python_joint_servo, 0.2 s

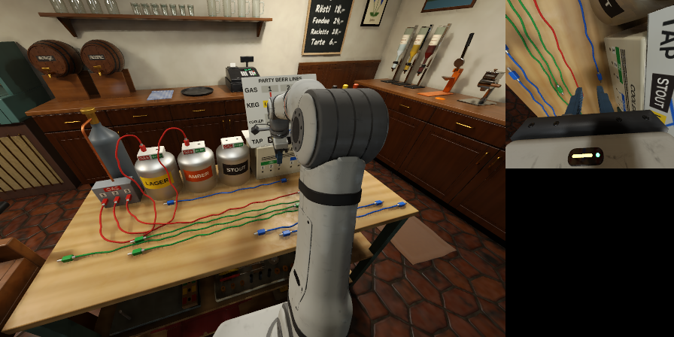R joints 11 15 95 -7 62 92, 581 -127 992, 14 -13 -98, 97 -17 16, 27. Torso joints 350. Base. Camera 8 129 1396, 78 -20 -60, -24 -97 0
arm.servo_j([0.197, 0.256, 1.650, -0.114, 1.074, 1.606])
arm.gripper.move(0.027)
torso.move(0.350)
base.move(0.000, 0.000, 0.000)

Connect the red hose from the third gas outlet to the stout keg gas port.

arm.servo_j([0.208, 0.300, 1.743, -0.387, 0.994, 1.616])
